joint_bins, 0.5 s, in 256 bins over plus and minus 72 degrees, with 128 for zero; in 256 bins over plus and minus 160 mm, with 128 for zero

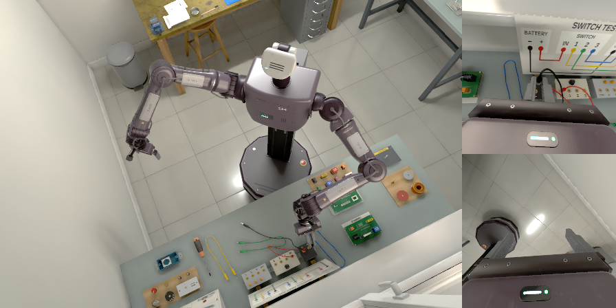R joints -32 129 -19 86 -33 35 111, 403 -592 211, 0 0 -100, 0 -100 0, 110. L joints 60 52 -77 100 -67 -65 163, 566 315 163, 57 43 -70, 62 -78 2, 11. Torso joints 783. Base. Camera 831 162 1729, -34 -21 -92, -33 94 -9

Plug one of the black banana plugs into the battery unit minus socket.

128 128 128 128 128 128 128 255 111 120 129 114 160 117 107 0 128 128 128 128
